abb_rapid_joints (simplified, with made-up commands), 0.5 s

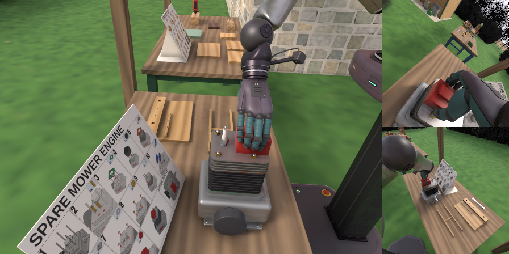R joints 13 58 51 89 -10 34 -67, 512 283 249, 0 -1 -100, -2 100 -1, 61, tips 17 8 125, 20 85 125, 4 84 126, -13 83 122, -28 81 109. Torso joints 785. Base. Camera 653 784 628, 3 -81 -59, -100 -6 3
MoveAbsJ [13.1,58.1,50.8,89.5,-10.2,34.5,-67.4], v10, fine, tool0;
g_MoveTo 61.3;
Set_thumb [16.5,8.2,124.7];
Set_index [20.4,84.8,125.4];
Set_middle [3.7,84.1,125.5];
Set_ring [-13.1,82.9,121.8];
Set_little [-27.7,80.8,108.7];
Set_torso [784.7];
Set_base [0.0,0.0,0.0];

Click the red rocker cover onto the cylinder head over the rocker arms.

MoveAbsJ [13.2,58.0,50.9,89.4,-10.2,34.5,-67.4], v10, fine, tool0;
g_MoveTo 77.2;
Set_thumb [15.5,0.7,124.8];
Set_index [20.4,93.4,125.4];
Set_middle [4.2,92.8,125.4];
Set_ring [-13.1,93.1,122.0];
Set_little [-27.7,94.9,106.8];
Set_base [0.2,0.0,0.0];
